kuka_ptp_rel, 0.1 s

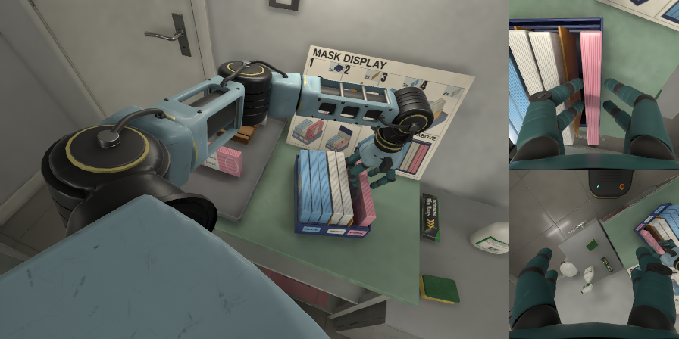R joints 133 41 -109 99 -58 96 144, 440 -166 406, 0 0 -100, 0 100 0, 112, tips 19 -66 131, 19 66 131, -19 66 131, -19 -66 131. L joints 71 31 -81 78 -105 86 2, 537 158 104, -1 1 -100, 71 -70 -1, 27, tips 19 22 131, 19 -22 131, -19 -22 131, -19 22 131. Torso joints 766. Base. Head 51 54. Camera 100 57 636, 36 45 -81, 78 -62 0

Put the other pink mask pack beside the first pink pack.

L: PTP_REL {A1 1.32, A2 1.17, A3 0.81, A4 2.03, A5 0.99, A6 1.97, A7 1.07}
L: GRIP(27.4)
